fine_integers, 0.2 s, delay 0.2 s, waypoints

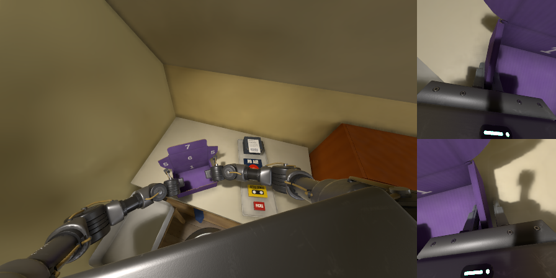R 512 -137 21, 47 1 -88, 4 -100 1, 30. L 496 103 22, 48 3 -87, 6 -100 0, 9. Base. Camera 122 -17 875, 61 -15 -78, -24 -97 0
51219,-13686,2144,-30458,-636,-7660,3028,49618,10338,2216,-30274,-888,-7830,935,0,0,0

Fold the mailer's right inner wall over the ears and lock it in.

49277,-13210,6144,-30371,-611,-7728,3028,49339,9989,1822,-30237,-808,-8278,784,1,0,4
